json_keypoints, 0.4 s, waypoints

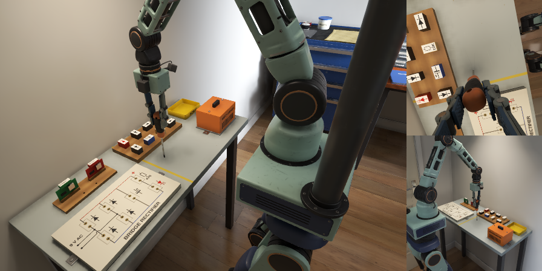R 475 0 174, 1 -1 -100, -100 -1 -1, 33. Base. Camera -75 551 655, 45 -67 -59, -85 -53 -4
{"arm": {"points": [472.9, 1.1, 294.0, 501.0, 0.3, 174.4, 448.2, 0.0, 173.7]}, "base": [0.0, 0.0, 0.000]}

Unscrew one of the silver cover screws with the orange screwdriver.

{"arm": {"points": [470.7, -8.4, 401.3, 493.4, -15.1, 281.6, 451.6, -2.2, 280.9]}}
